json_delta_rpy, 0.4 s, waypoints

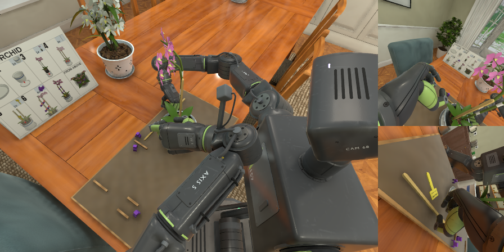R 361 -447 802, 26 40 -88, -86 51 -2, 11, tips 17 29 106, 17 65 108, 6 44 74, -10 40 66, -21 39 60. L 335 -145 1124, 26 -78 -57, -95 -33 1, 10, tips 18 -30 106, 18 -65 108, 6 -43 74, -10 -40 66, -22 -38 59. Base. Camera 304 208 1573, -4 -60 -80, -100 -3 7

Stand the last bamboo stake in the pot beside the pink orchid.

{"right": {"position": {"x": 6.2, "y": 5.5, "z": -9.4}, "rotation": {"roll": -0.4, "pitch": 0.6, "yaw": -1.0}, "grip": 0.12, "thumb": {"thumb_x": 0.1, "thumb_y": -0.5, "thumb_z": 0.1}, "index": {"index_x": -0.7, "index_y": 0.3, "index_z": -0.4}, "middle": {"middle_x": -0.1, "middle_y": 0.5, "middle_z": -0.3}, "ring": {"ring_x": -0.1, "ring_y": -0.5, "ring_z": -0.7}, "little": {"little_x": 0.6, "little_y": -0.4, "little_z": 0.2}}, "left": {"position": {"x": 0.1, "y": -0.1, "z": -0.1}, "rotation": {"roll": -0.1, "pitch": -0.1, "yaw": 0.0}, "thumb": {"thumb_x": 0.1, "thumb_y": 0.8, "thumb_z": 0.4}, "index": {"index_x": 0.4, "index_y": 0.4, "index_z": -0.4}, "middle": {"middle_x": 0.0, "middle_y": -0.1, "middle_z": 0.2}, "ring": {"ring_x": 0.0, "ring_y": 0.1, "ring_z": 0.0}, "little": {"little_x": 0.4, "little_y": 0.0, "little_z": -0.3}}, "base": {"forward": 0.1, "left": 0.0, "turn_left": 0.0}}
